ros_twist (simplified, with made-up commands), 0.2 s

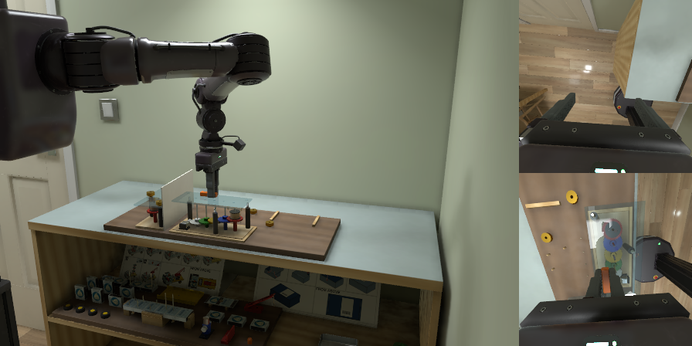R 444 -295 125, 0 0 -100, -100 0 0, 13. L 481 420 290, 0 0 -100, 0 -100 0, 110. Base. Camera -648 -799 497, 92 31 -25, 32 -95 0

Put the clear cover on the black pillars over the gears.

right_twist: {linear: {x: 0.005, y: -0.004, z: 0.000}, angular: {x: 0.00, y: 0.00, z: 0.00}}
right_gripper: {position: 0.000}
left_twist: {linear: {x: 0.000, y: 0.000, z: 0.000}, angular: {x: 0.00, y: 0.00, z: 0.00}}
left_gripper: {position: 0.110}
cmd_vel: {linear: {x: 0.000, y: 0.000}, angular: {z: 0.00}}
